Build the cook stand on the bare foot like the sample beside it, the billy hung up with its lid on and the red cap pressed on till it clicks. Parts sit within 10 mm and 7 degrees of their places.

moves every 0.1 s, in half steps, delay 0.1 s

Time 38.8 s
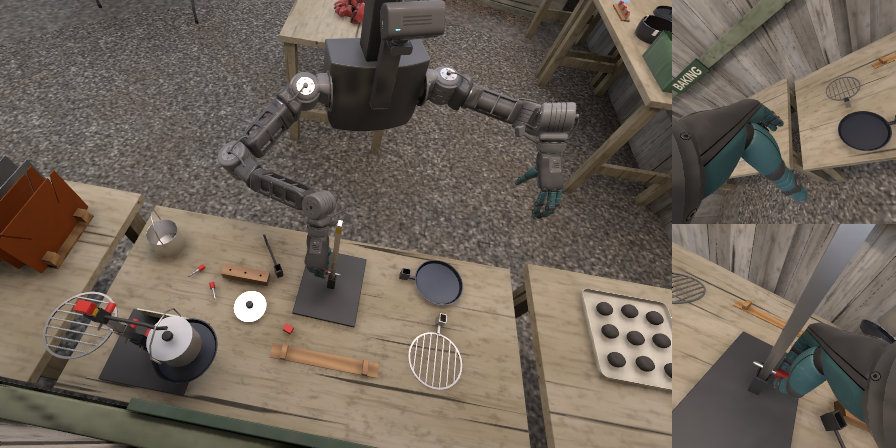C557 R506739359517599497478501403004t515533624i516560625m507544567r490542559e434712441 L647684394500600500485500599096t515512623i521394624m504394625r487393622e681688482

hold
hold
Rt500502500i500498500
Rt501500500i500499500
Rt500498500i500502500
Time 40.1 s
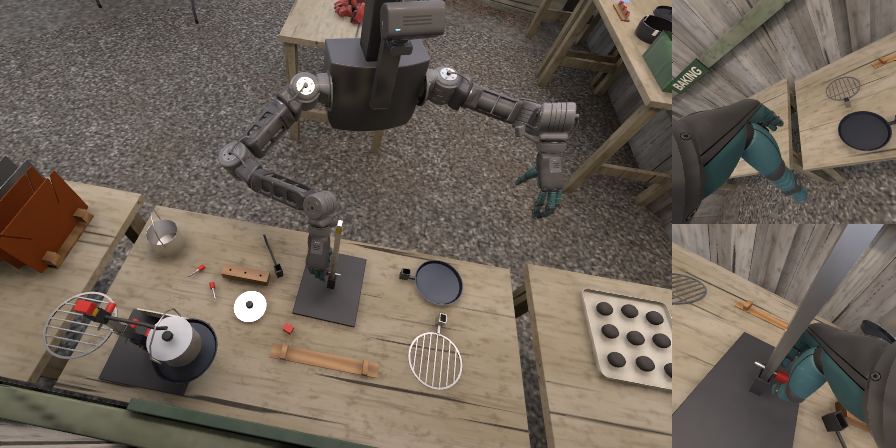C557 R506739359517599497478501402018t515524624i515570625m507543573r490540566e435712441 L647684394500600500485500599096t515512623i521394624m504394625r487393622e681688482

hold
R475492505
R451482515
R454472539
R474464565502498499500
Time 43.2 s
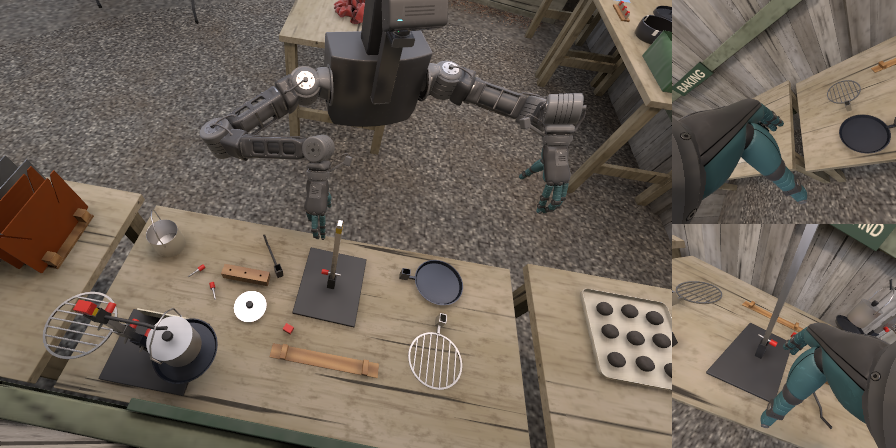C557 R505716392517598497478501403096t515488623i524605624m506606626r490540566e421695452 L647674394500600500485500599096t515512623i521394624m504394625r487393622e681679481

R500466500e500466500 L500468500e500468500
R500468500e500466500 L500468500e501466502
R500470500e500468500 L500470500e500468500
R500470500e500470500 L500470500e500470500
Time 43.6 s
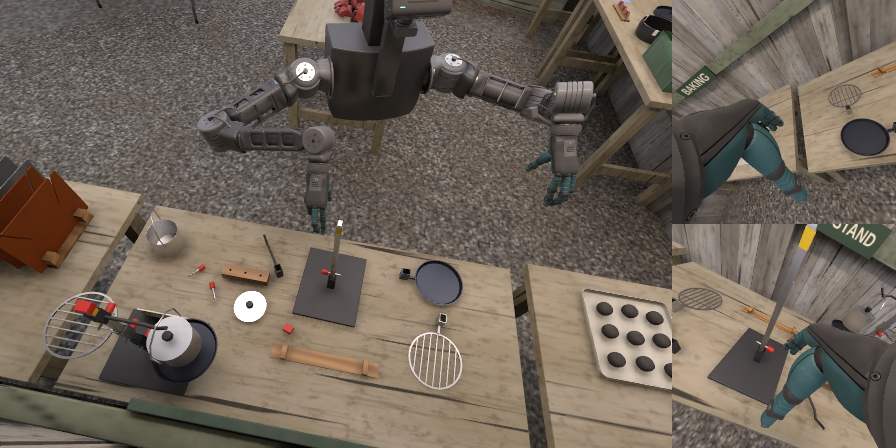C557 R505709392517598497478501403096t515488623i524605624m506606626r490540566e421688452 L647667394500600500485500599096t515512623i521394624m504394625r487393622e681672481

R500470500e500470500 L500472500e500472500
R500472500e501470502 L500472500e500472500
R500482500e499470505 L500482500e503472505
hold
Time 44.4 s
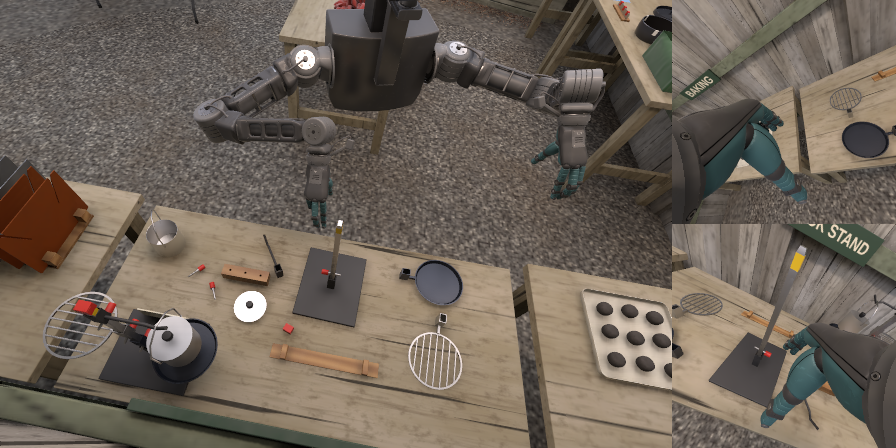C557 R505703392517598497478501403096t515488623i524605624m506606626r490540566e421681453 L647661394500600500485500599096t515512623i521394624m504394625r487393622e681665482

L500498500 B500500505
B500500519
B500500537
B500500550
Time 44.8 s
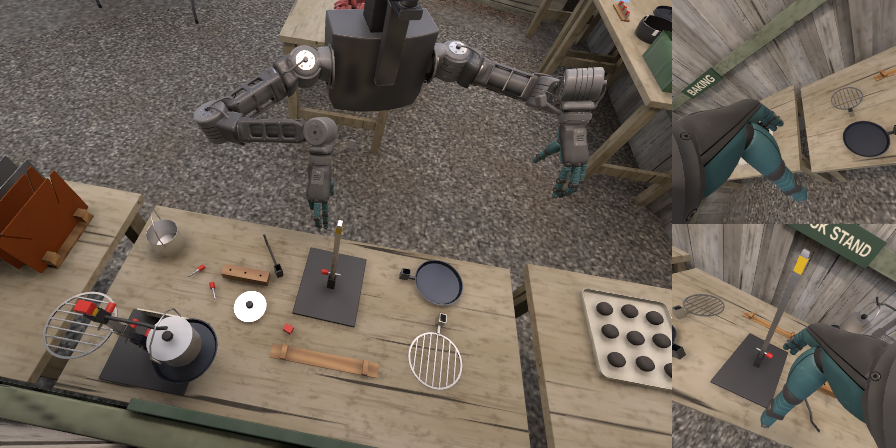C557 R509702391517598497481501402096t515488623i524605624m506606626r490540566e425681446 L651661398500600500482500598096t515512623i521394624m504394625r487393622e683665490

B500500552
B500500542
B500500525
hold
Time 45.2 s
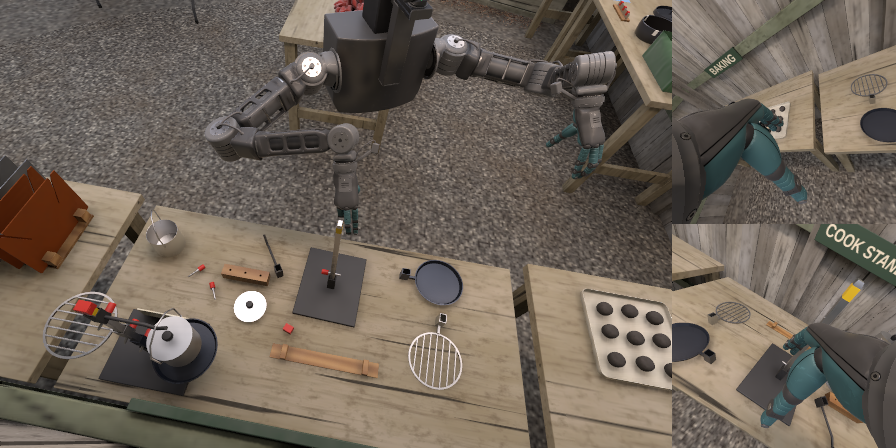C557 R528703387517598500495501400096t515488623i524605624m506606626r490540566e435681431 L667661414500600500468500595096t515512623i521394624m504394625r487393622e686665507

hold
hold
hold
hold
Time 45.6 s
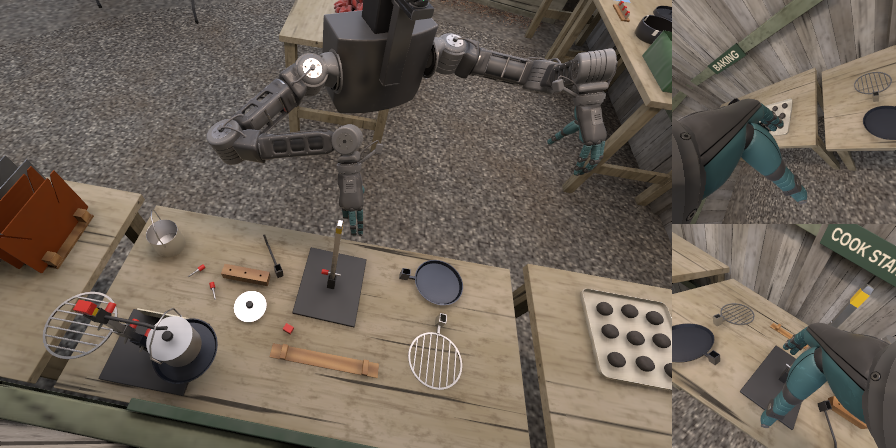C557 R528702387517598500495501400096t515488623i524605624m506606626r490540566e435681431 L667661414500600500468500595096t515512623i521394624m504394625r487393622e686665507

hold
R502500499
R507504500502504496500
R517508501507508491500e511502491 L500500500
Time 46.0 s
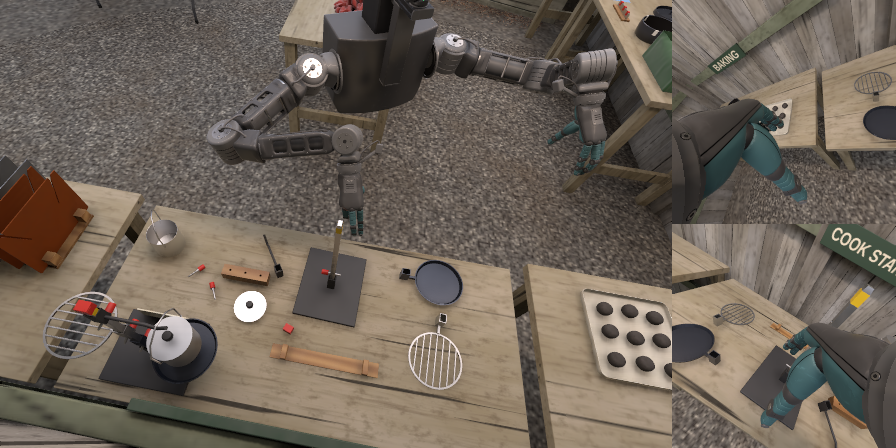C557 R528703387519598500494501400096t515488623i524605624m506606626r490540566e435681431 L667661414500600500468500595096t515512623i521394624m504394625r487393622e686665507

R528512504510510489500e517502485
R537514503512514486500e525504480
R545518506516518484500e528504476
R554522508518522483500e536504471
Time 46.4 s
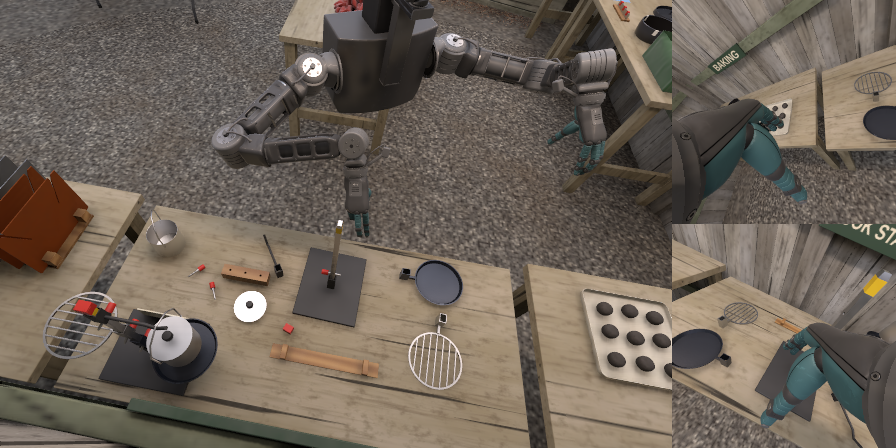C557 R537706388529595507485512402096t515488623i524605624m506606626r490540566e440682427 L667661414500600500468500595096t515512623i521394624m504394625r487393622e686665507

R561524508519524481500e544502469
R566526512522528482500e548498467
R569528514523532484500e556496464
R571530518522536487500e562494463
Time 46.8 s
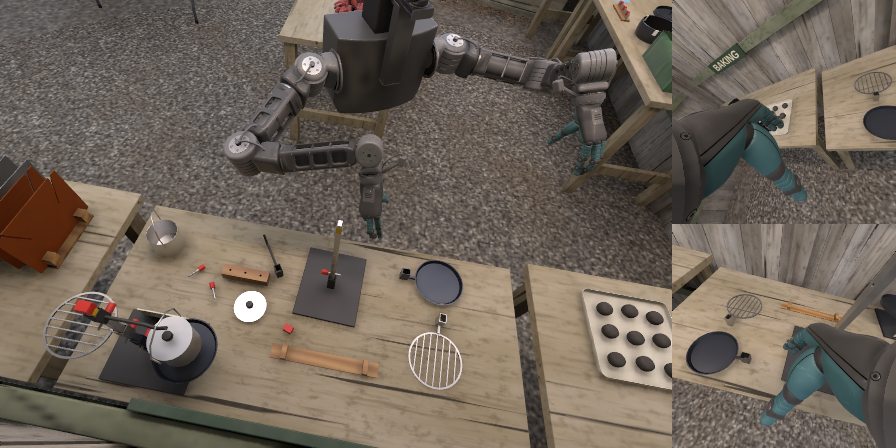C557 R551711391544589514468530410096t515488623i524605624m506606626r490540566e451682420 L667661414500600500468500595096t515512623i521394624m504394625r487393622e686665507

R572532520522538489500e569488463
R571534521521542492500e570482465
R567536518517546494500e574476467
R560536518513548499500e576472471
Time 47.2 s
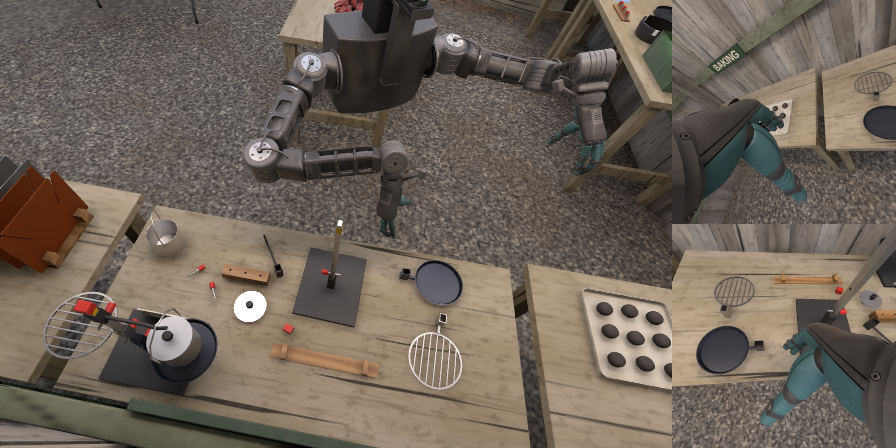C557 R567719395553584512445546430096t515488623i524605624m506606626r490540566e466679412 L667661414500600500468500595096t515512623i521394624m504394625r487393622e686665507

R551536516508550502500e573466475
R545534513504552502500e577462480
R536532506499552505500e577458484
R526530501492552507500e573454489
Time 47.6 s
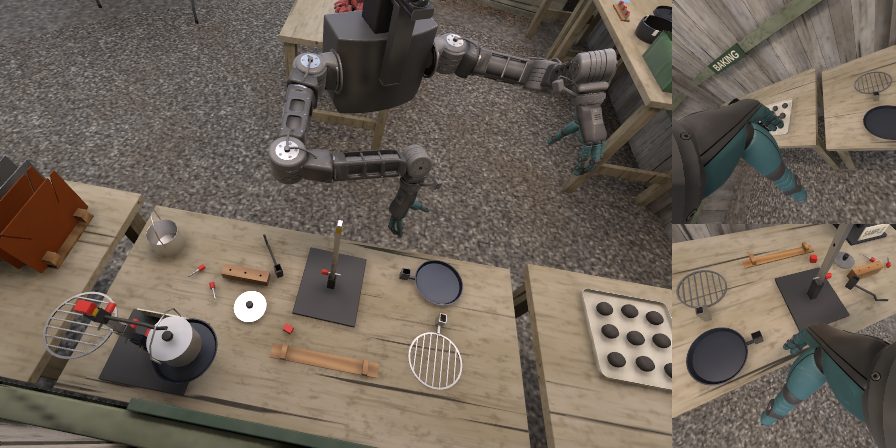C557 R577726397553585495422546458096t515488623i524605624m506606626r490540566e483671408 L667661414500600500468500595096t515512623i521394624m504394625r487393622e686665507

R517526494488552507500e571456495
R509520488483552506500e569454498
R503514482480550505500e563450504
R498508478476548503500e558454507
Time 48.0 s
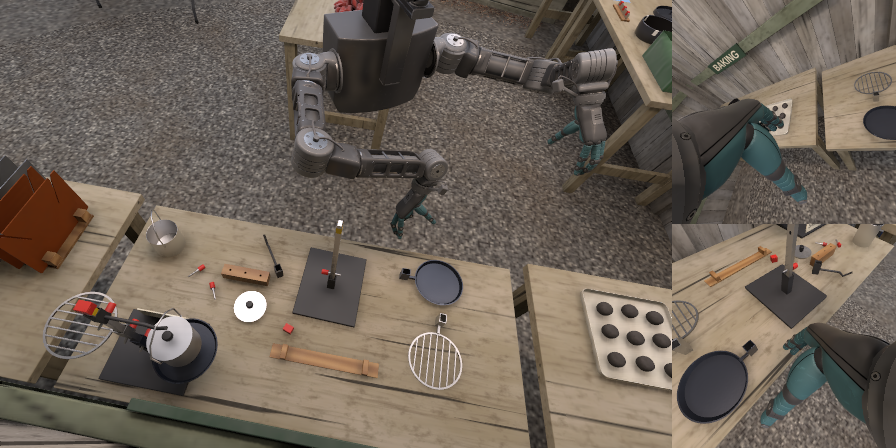C557 R579731393542584466409539486096t515488623i524605624m506606626r490540566e498660408 L667661414500600500468500595096t515512623i521394624m504394625r487393622e686665507

R495500475473544502500e557460510
R492494475473540502500e551464511
R492494475475534501500e542470512
R490492476476530498500e538474512
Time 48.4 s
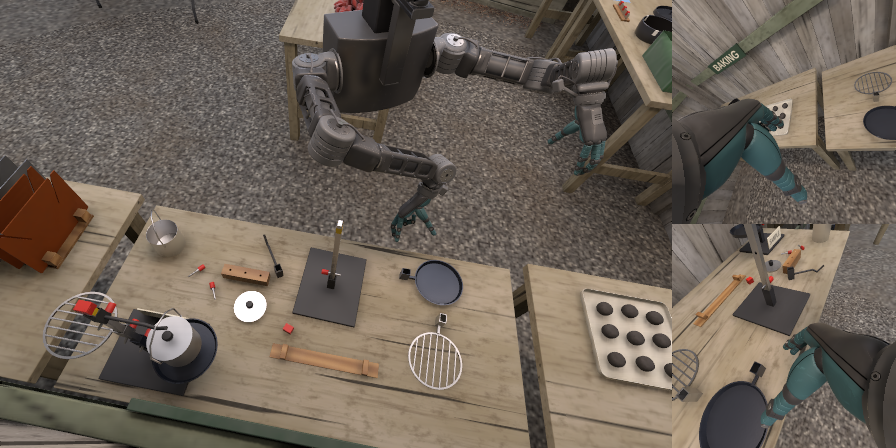C557 R577731388528577442407537505096t515488623i524605624m506606626r490540566e507654409 L667661414500600500468500595096t515512623i521394624m504394625r487393622e686665507

R492488479477524497500e531474512
R492490484483518499500e525478511
R495492487487514498500e519486508
R498494492493510500500
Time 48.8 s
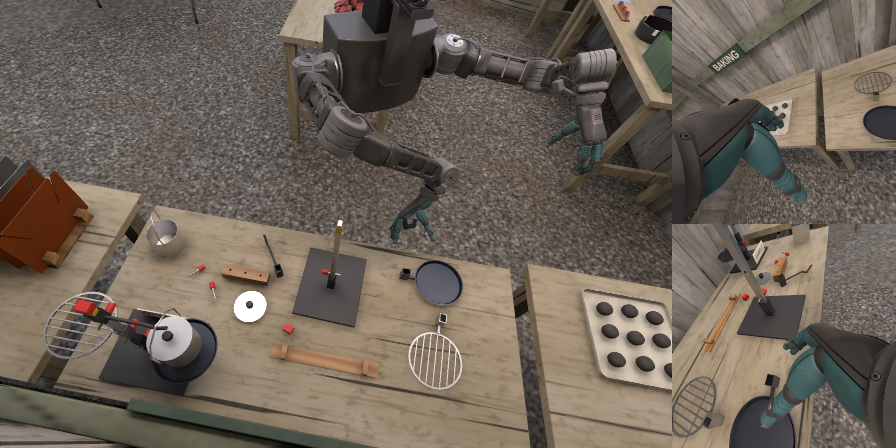C557 R575728383517566427410541515096t515488623i524605624m506606626r490540566e514648412 L667661414500600500468500595096t515512623i521394624m504394625r487393622e686665507

R498498497496504500500
hold
hold
R501522495t500502501i500498501m500498500
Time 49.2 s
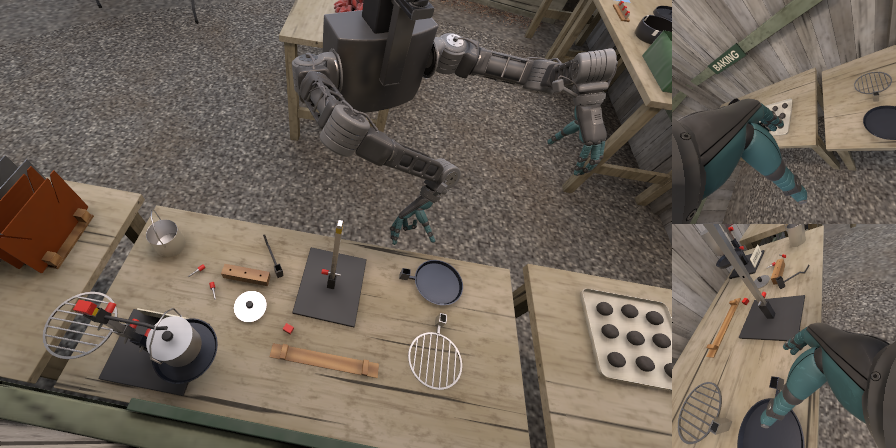C557 R575728382516564425410541516096t515488623i524605624m506606626r490540566e515648412 L667661414500600500468500595096t515512623i521394624m504394625r487393622e686665507

R504544491t500512501i500488501m500488500
R503556489t500512501e504548495
R504554488502498499500t500512501i500489500m500489500e499554494
R501548490i500490500m500489500e501540497
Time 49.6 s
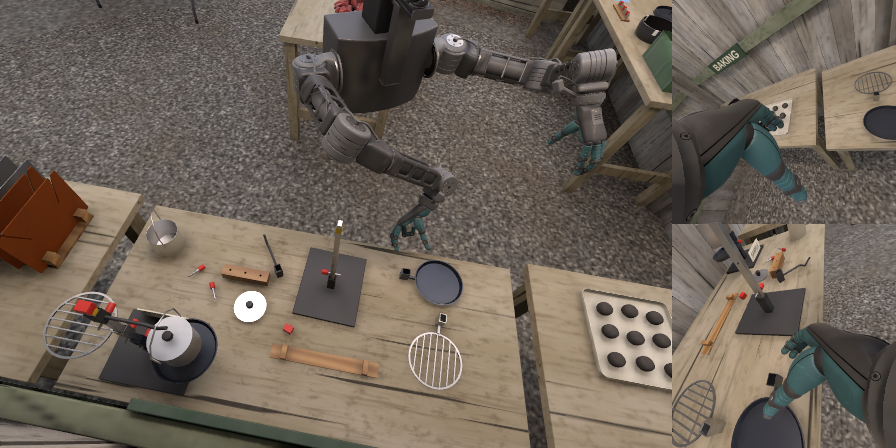C557 R576738380516565426410541516077t515501626i524592626m506594626r490540566e516657411 L667661414500600500468500595096t515512623i521394624m504394625r487393622e686665507

R502536492t500506499i500489500m500488500e507526500
R502518496t500509500i500490500m500489500
R502506499t500510500i500496500m500495500
Rt500502500i500498500
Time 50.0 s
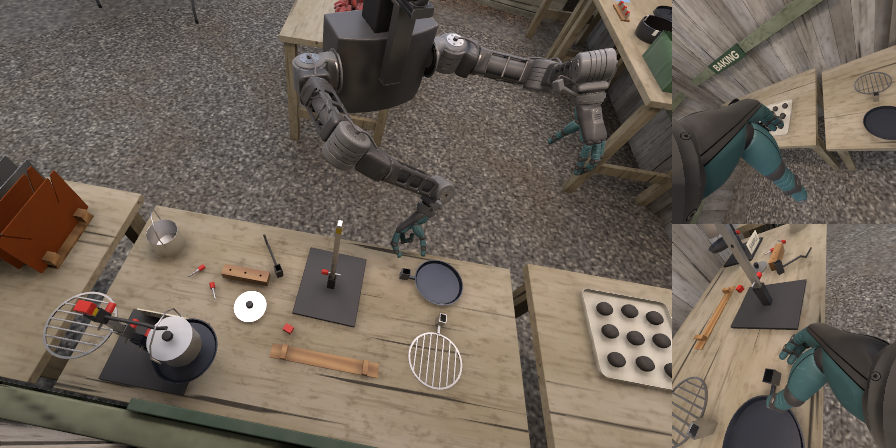C557 R576743379517565426410541516055t515511625i524580626m506581626r490540566e517660412 L667661414500600500468500595096t515512623i521394624m504394625r487393622e686665507

Rt500513499i499491499m500491498r500500498
Rt500502500i500499500m500498500r500500501
R499502498t500504500i500499500m500498500r500500501
R500514488500502500500t500497500i500504500m500503501e499520498
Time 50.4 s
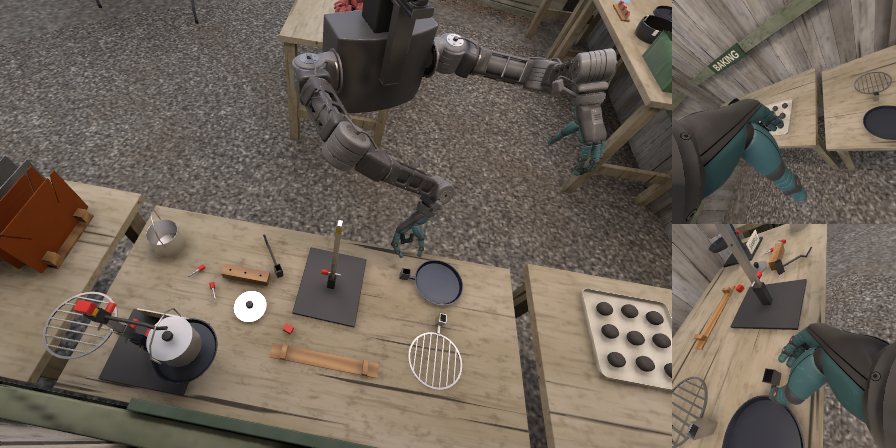C557 R576744378517565426410541516046t515516625i524577626m506577625r490540566e517660412 L667661414500600500468500595096t515512623i521394624m504394625r487393622e686665507

R500528477i500502500e497540499
R498534473500502500500e500542500
R497532472
R497532476
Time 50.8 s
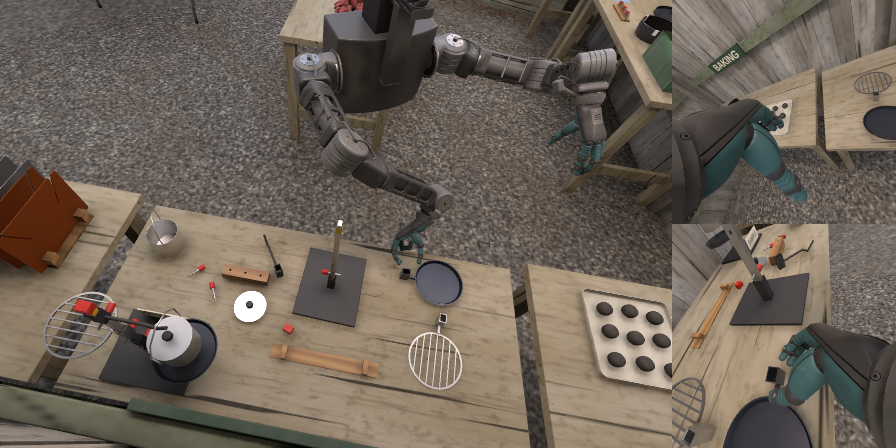C557 R575750373515565425410541517049t515515625i523579626m506578626r490540566e517668412 L667661414500600500468500595096t515512623i521394624m504394625r487393622e686665507

R498530478e499530503
R498528480e497540502
R495524484
R497514490
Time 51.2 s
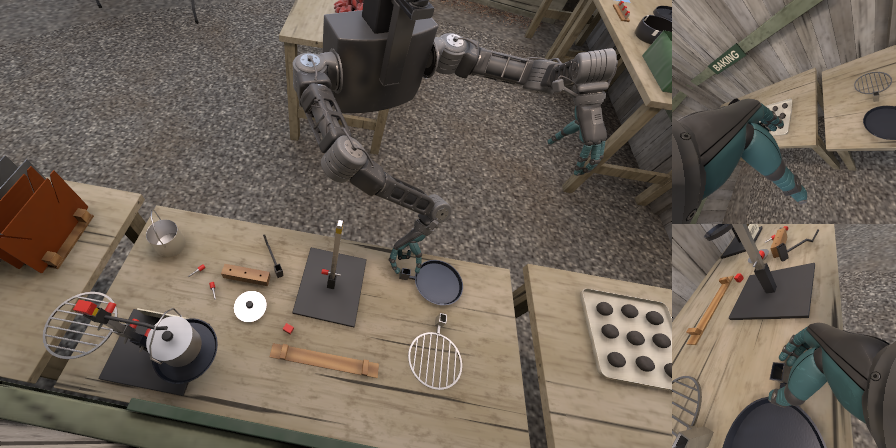C557 R575756368515565425410541517049t515515625i523579626m506578626r490540566e516674412 L667661414500600500468500595096t515512623i521394624m504394625r487393622e686665507

hold
hold
hold
R500500500t500506500i500495500m500494500
hold
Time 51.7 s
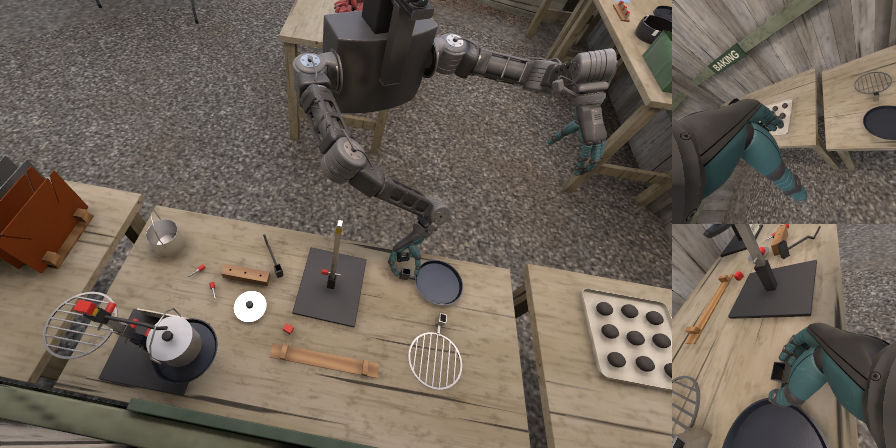C557 R575757368515565425410541517047t515516625i524578626m506577626r490540566e516675412 L667661414500600500468500595096t515512623i521394624m504394625r487393622e686665507

Rt500506500i500495500m500494500
Rt500505500i500494500m500500499
Rt500505500i500494500
Rt500505500i500494500
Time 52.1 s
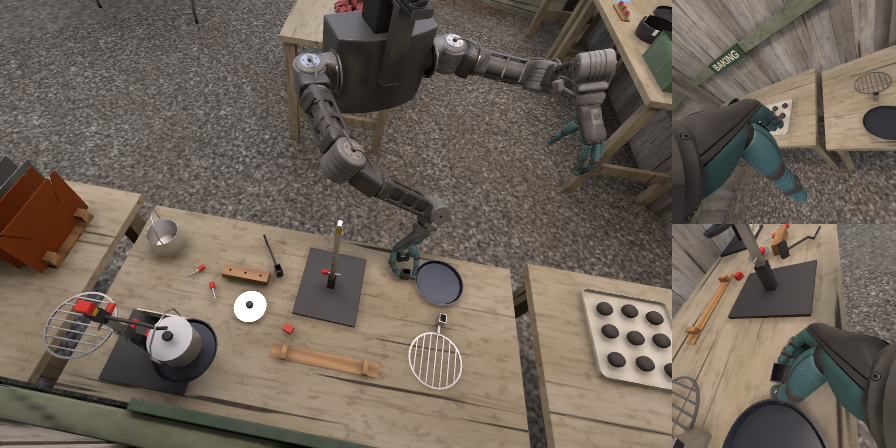C557 R575757368515565425410541517034t515523625i524570626m506575625r490540566e516675412 L667661414500600500468500595096t515512623i521394624m504394625r487393622e686665507

Rt500505500i500494500
Rt500505500i500499500
Rt500501499i500498499
Rt501514496i499491498m500494499r500500499
Rt502527490i498484495m500487496r500500497
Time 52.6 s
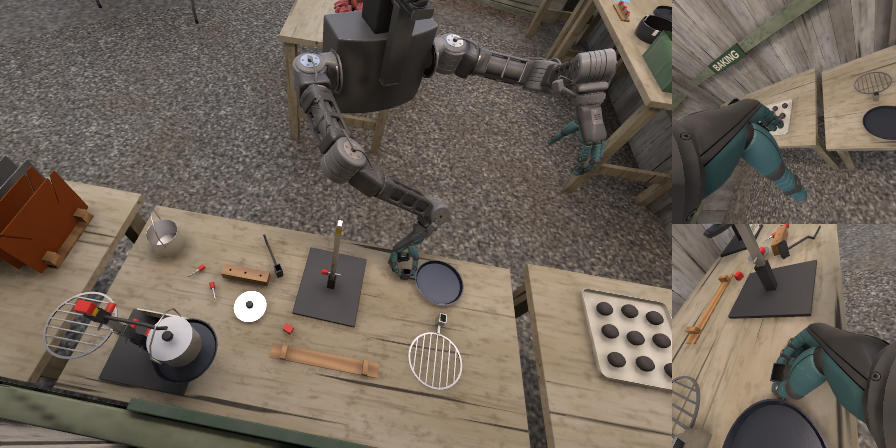C557 R575757368515565425410541517030t515527625i524568626m506575625r490540566e516675412 L667661414500600500468500595096t515512623i521394624m504394625r487393622e686665507

Rt504536484i497479493m500483494
Rr500500497
Ri497479493r500500497
Rm499484495
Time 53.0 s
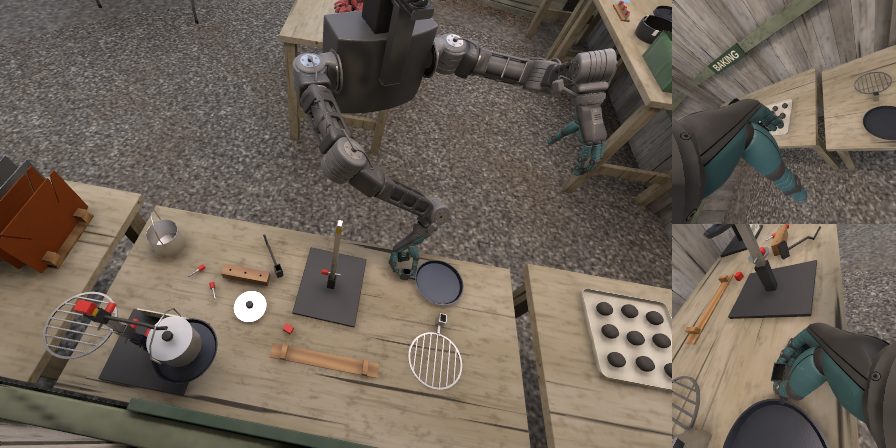C557 R575757368515565425410540517025t514529624i524566625m507572624r490540562e516675412 L667661414500600500468500595096t515512623i521394624m504394625r487393622e686665507

Rr500500497
hold
R500496500t506535484m499484494r500501497
R500476500
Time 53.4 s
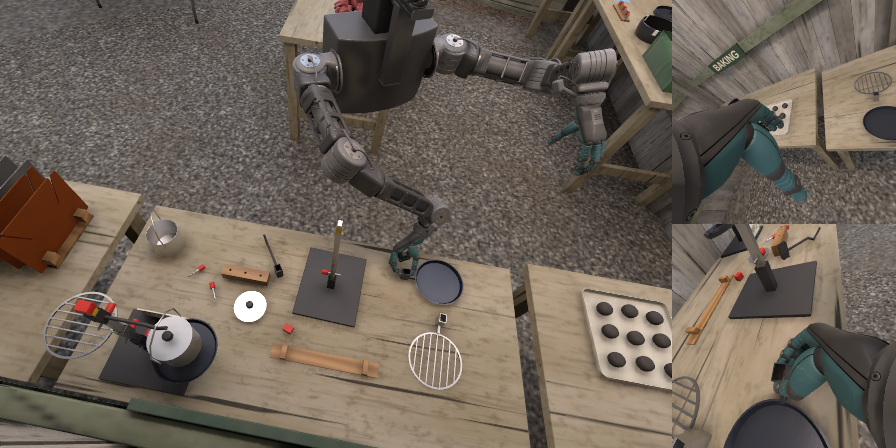C557 R575757368515565425410540517025t514529624i523566626m507572625r490541559e516675412 L667661414500600500468500595096t515512623i521394624m504394625r487393622e686665507

R500454500
R500440500t508535484r500501498
R500432500499500498500
R499428498499498498500t514534485i498481493m498481493r500501499
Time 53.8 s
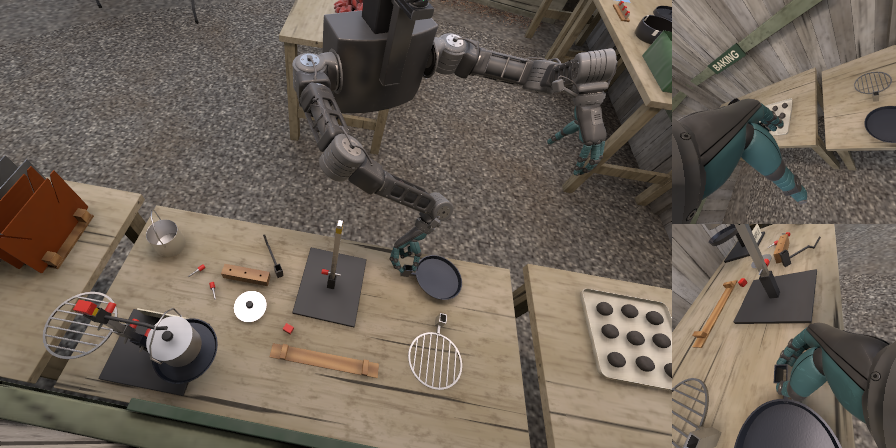C557 R574747368514565426410540517024t507530623i523564625m508575625r490542556e514668411 L667661414500600500468500595096t515512623i521394624m504394625r487393622e686665507

R498426497500494496500t518534485m497479493
R493422497500490496500
R491418496500486496500t521535485i497484494
R490414499501482497500
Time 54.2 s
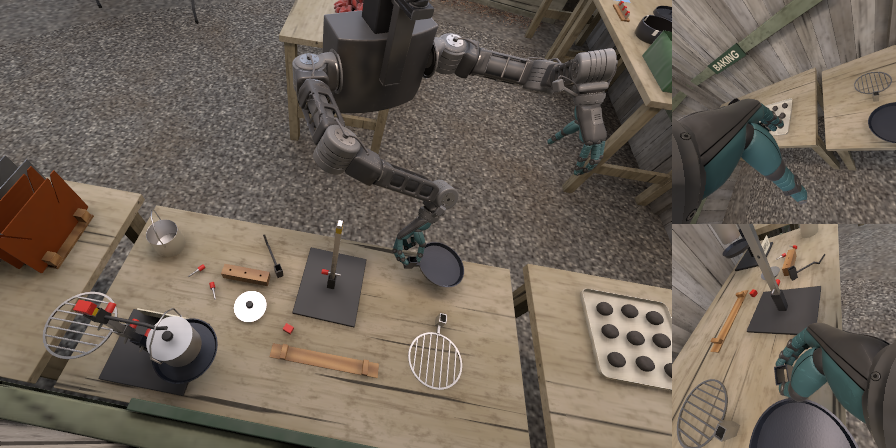C557 R574731368519565426409540512024t507530623i524563625m508574625r490543556e507658409 L667661414500600500468500595096t515512623i521394624m504394625r487393622e686665507

R489412497502480496500
R489412497501480495500t518536483i497483493
R489412497501480495500
R487412498500480496500t518536483i497482493
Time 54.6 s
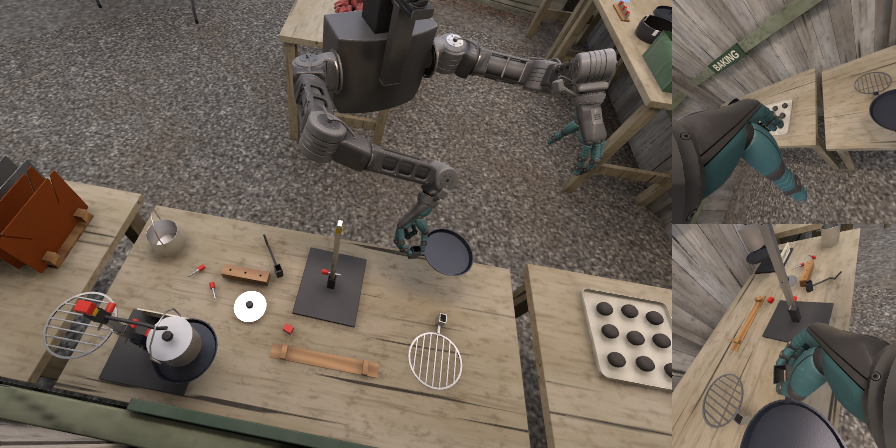C557 R572713368530565430408540498025t511529624i524564625m507573625r490543556e497647409 L667661414500600500468500595096t515512623i521394624m504394625r487393622e686665507

R489412497500480496500
R488412496502480496500
R488412496502480496500
R489412497501480495500
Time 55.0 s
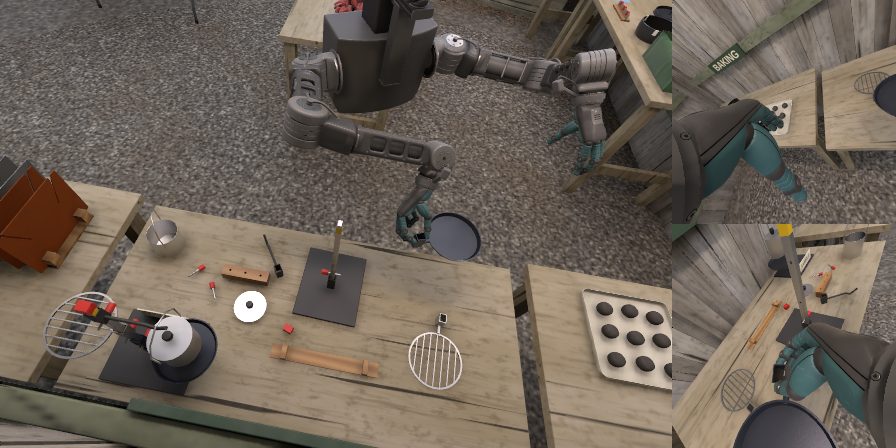C557 R569694368541565436410541484025t513529624i525564625m507572625r490543556e486638411 L667661414500600500468500595096t515512623i521394624m504394625r487393622e686665507

R489412497501480495500t516537482m498482493
R486412497501478495500
R484412496501476495500
R478414494502476496500e445476521
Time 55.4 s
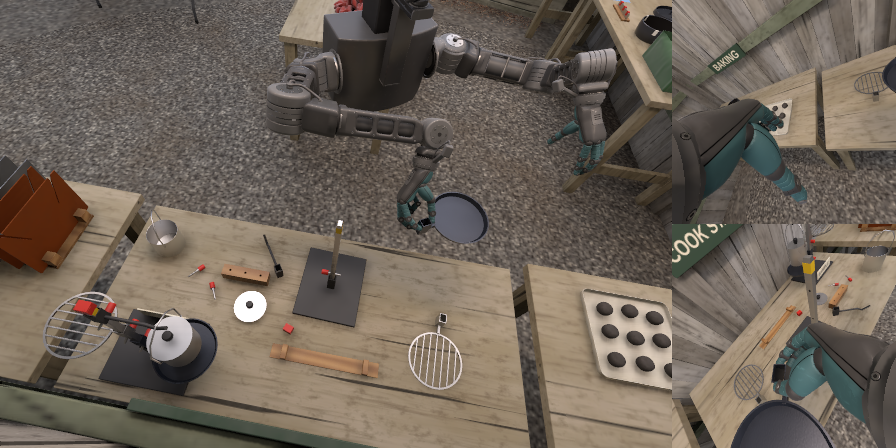C557 R567675368551565444414542470025t515528624i524564625m506572624r490543556e476632414 L667661414500600500468500595096t515512623i521394624m504394625r487393622e686665507

R473416493502474496500m499484494e442480523
R466422490501472495500e436492522
R460430491503470493500e432502522
R454442490504470495500e432510522
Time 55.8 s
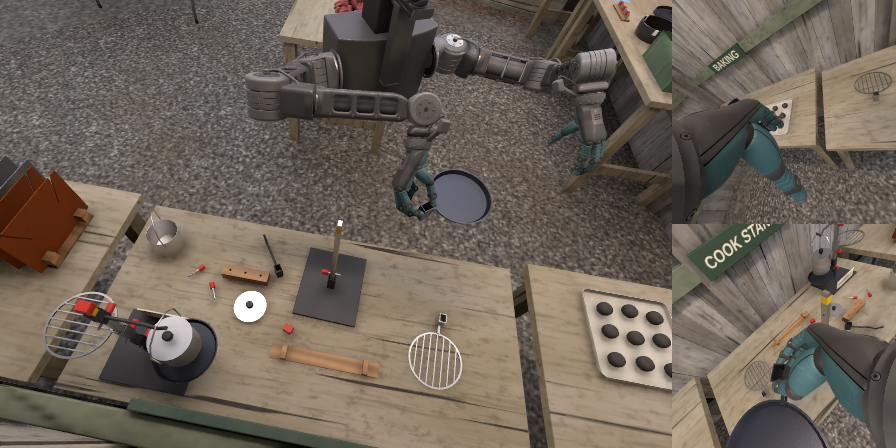C557 R561658367562565456422542453025t516528624i524565625m506572624r490543556e463629419 L667661414500600500468500595096t515512623i521394624m504394625r487393622e686665507

R452452489502470496500e434516523
R448462487501470495500e435520525
R443468487503470493500
R438480486504472495500
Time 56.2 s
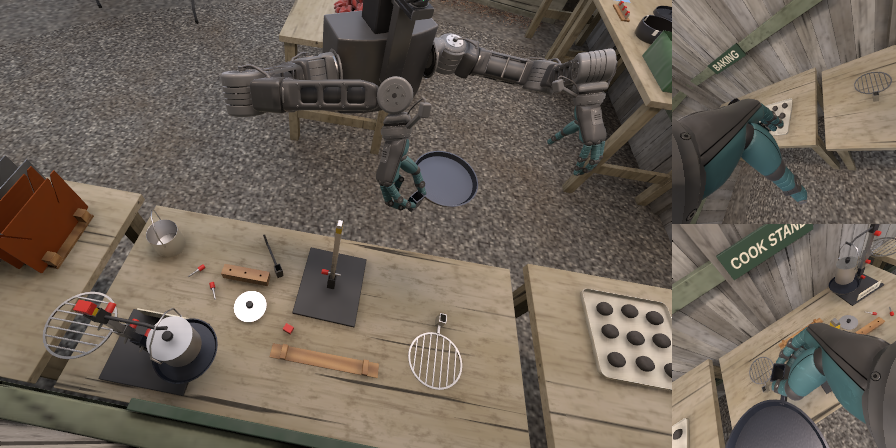C557 R550649365571564471436543437025t516528624i524565625m506572624r490543556e450633424 L667661414500600500468500595096t515512623i521394624m504394625r487393622e686665507

R435488485505472497500
R432496485505470497500
R430500484504470495500
R427504483504470495500
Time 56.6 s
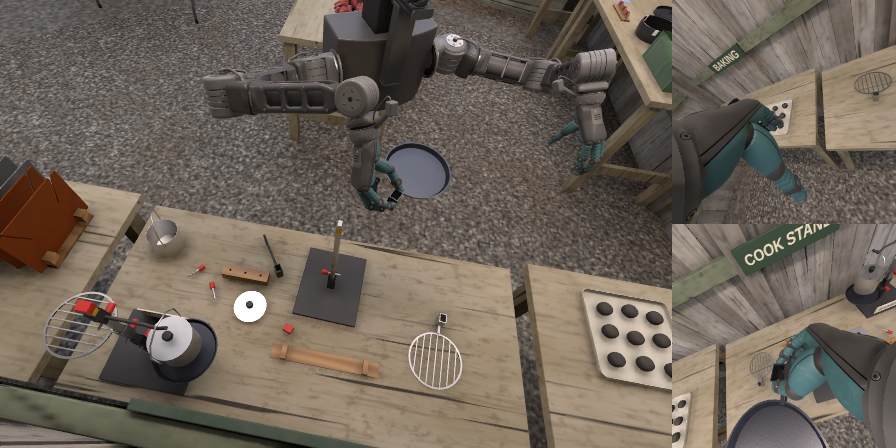C557 R536647363576564489451545425025t516528624i524565625m506572624r490543556e438641430 L667661414500600500468500595096t515512623i521394624m504394625r487393622e686665507

R428504485504470495500
R428504485504470495500
R431508483505472497500
R437516484505474497500
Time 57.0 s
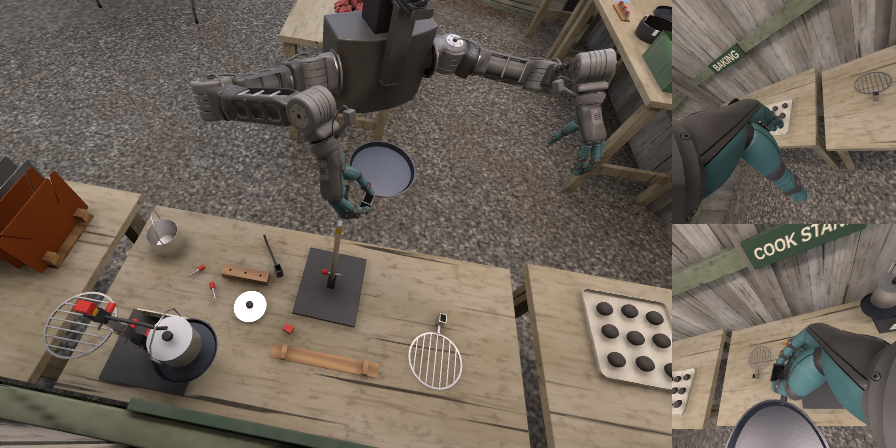C557 R521649360578562506470546416025t516528624i524565625m506572624r490543556e431647435 L667661414500600500468500595096t515512623i521394624m504394625r487393622e686665507

R446526488505476497500e483516515
R466534494506486499500e487512513
R487534498e490508511
R499522498
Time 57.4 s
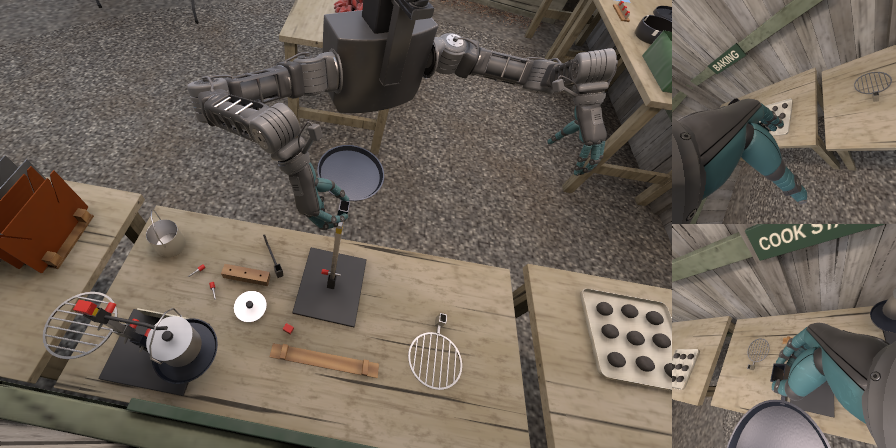C557 R511655358577562518482547414025t516528624i525565625m506572624r490543556e427650438 L667661414500600500468500595096t515512623i521394624m504394625r487393622e686665507

R502506499504500500500
R499498498
hold
hold
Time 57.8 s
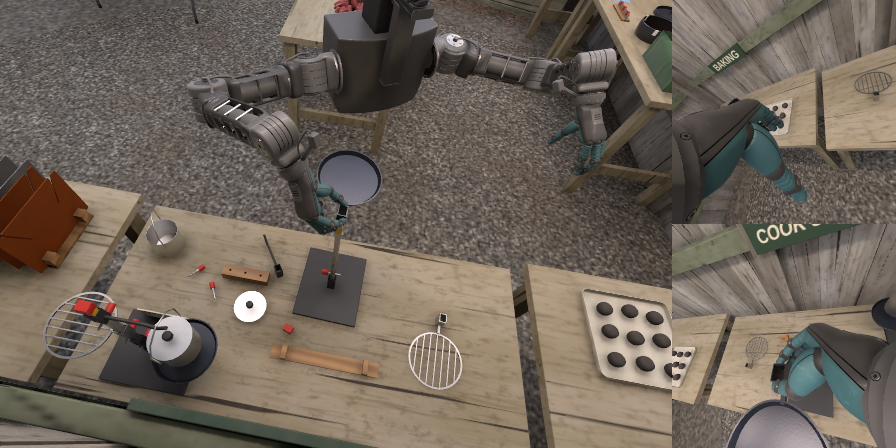C557 R511657358576562518482547414025t517528624i525565625m506572624r490543556e427651438 L667661414500600500468500595096t515512623i521394624m504394625r487393622e686665507

hold
R500498500502500499500t512537482
R500498500498500497500
R497498499496500493500
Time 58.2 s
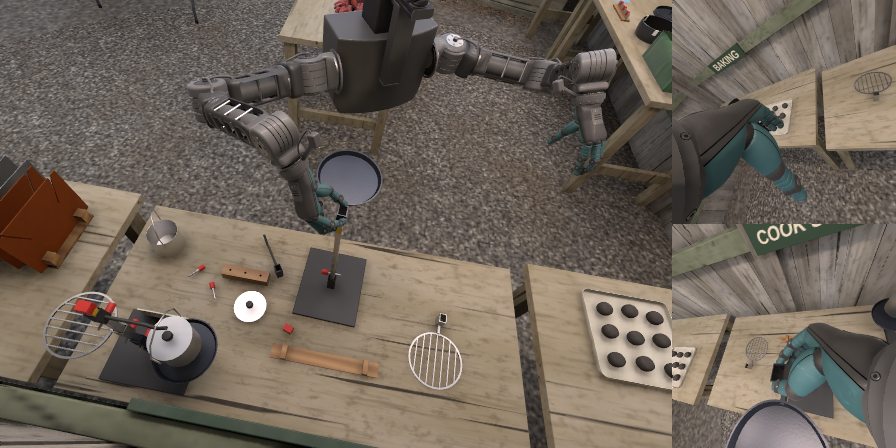C557 R512657358577562517482545413025t516528624i525565625m506572624r490543556e427651439 L667661414500600500468500595096t515512623i521394624m504394625r487393622e686665507

R497500499494500494500
R497502499494500494500
R499504498497502495500
R499506498500502496500
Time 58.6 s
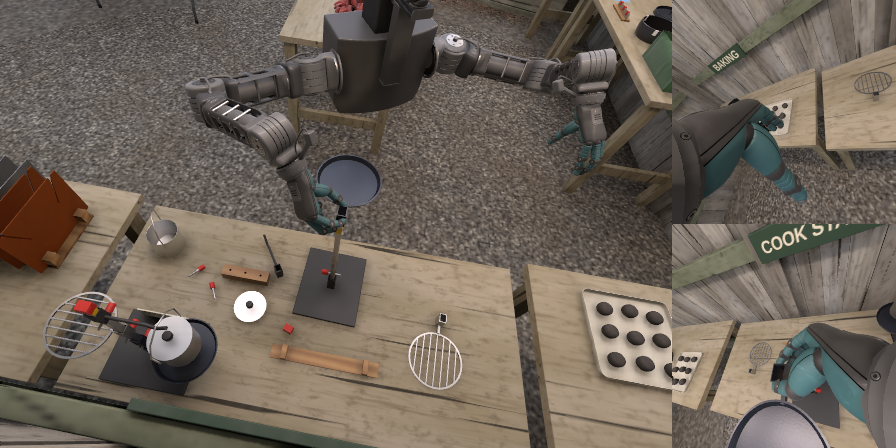C557 R511658358579560512484540410025t516528624i525565625m506572624r490543556e425653441 L667661414500600500468500595096t515512623i521394624m504394625r487393622e686665507

R500508500
R498508501
R497508499
R499508498
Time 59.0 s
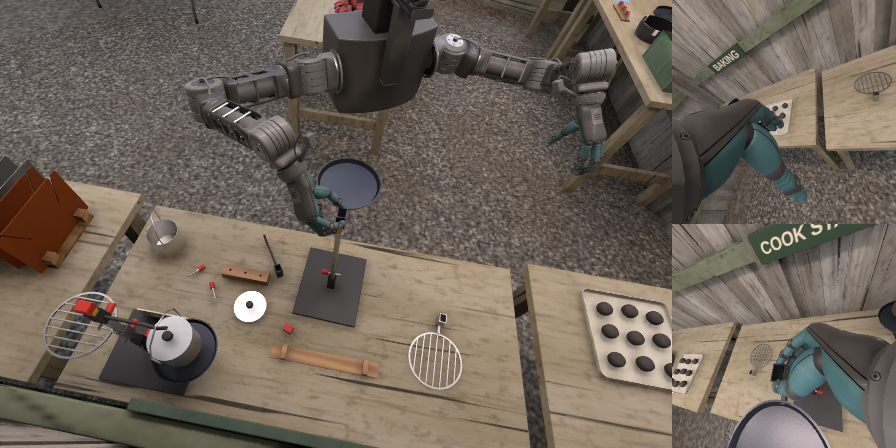C557 R511661358580559512484540410025t516528624i525565625m506572624r490543556e424654442 L667661414500600500468500595096t515512623i521394624m504394625r487393622e686665507

R499510498
R499510498
R499508498
R500506500
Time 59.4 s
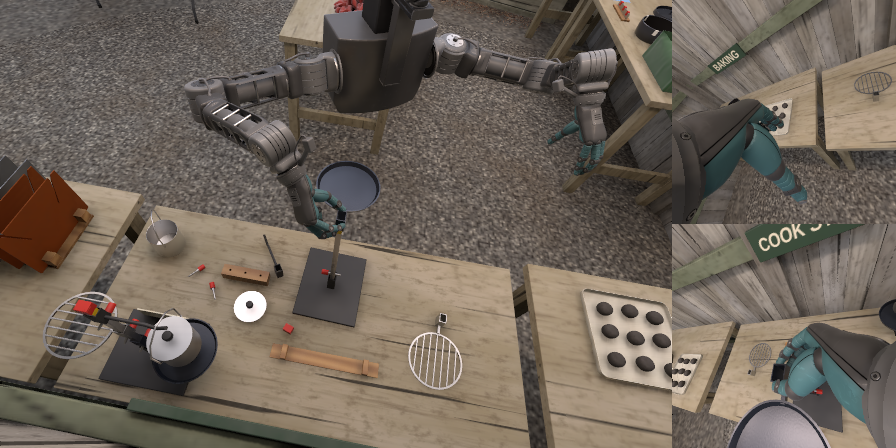C557 R511663358580559512484540410025t516528624i525565625m506572624r490543556e423655442 L667661414500600500468500595096t515512623i521394624m504394625r487393622e686665507

R500504500
hold
hold
hold
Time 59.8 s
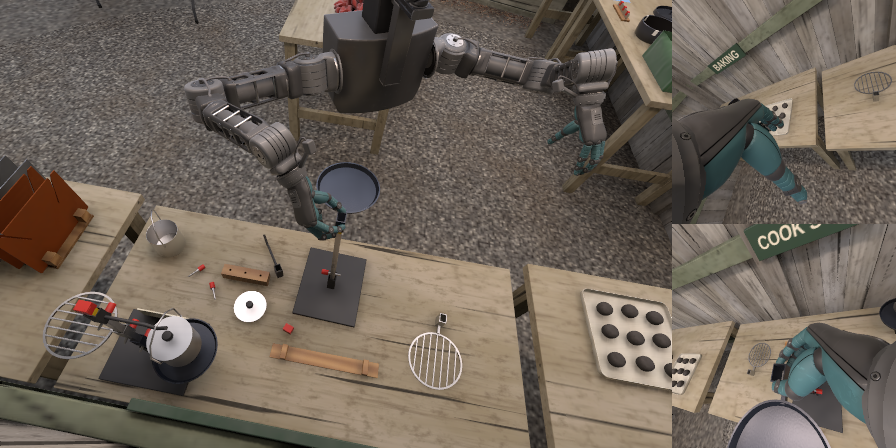C557 R511664358580559512484540410025t516528624i525565625m506572624r490543556e423655443 L667661414500600500468500595096t515512623i521394624m504394625r487393622e686665507

hold
hold
hold
R499510498t503536484m500484495
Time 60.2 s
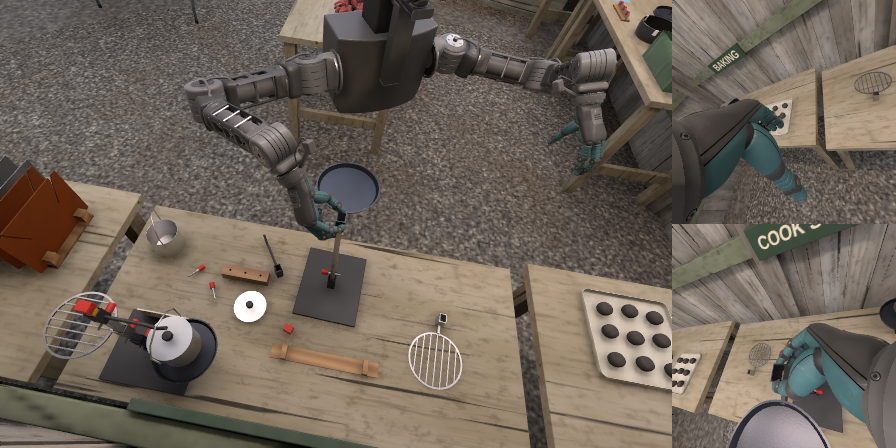C557 R511664358580559512484540410025t516528624i525565625m506572624r490543556e423655443 L667661414500600500468500595096t515512623i521394624m504394625r487393622e686665507

R497536499
R498560501
R498578501
R498580501503498501500
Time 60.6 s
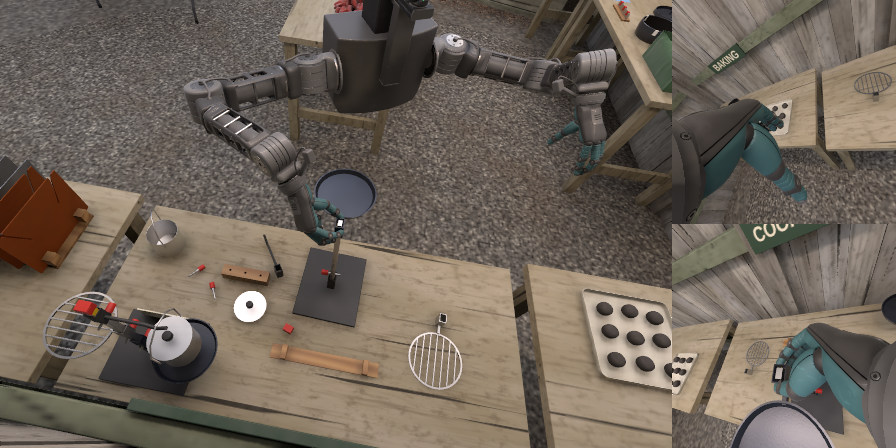C557 R511675358580559512483540410025t512528624i524564625m507571625r490543556e422658444 L667661414500600500468500595096t515512623i521394624m504394625r487393622e686665507

R500574500
R497574499
R497576499
R500576500
